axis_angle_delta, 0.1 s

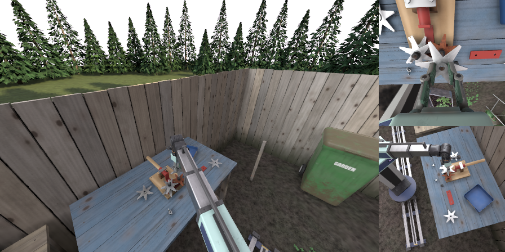R 626 417 170, 0 0 -100, 87 -49 0, 27. Base. Camera 43 192 840, 85 21 -48, 24 -97 0

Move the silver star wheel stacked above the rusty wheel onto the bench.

position: 2.8 -0.3 2.7; rotation: -0.15 0.99 -0.05 0.2; gripper: 0.0
base: 0.0 0.0 0.0
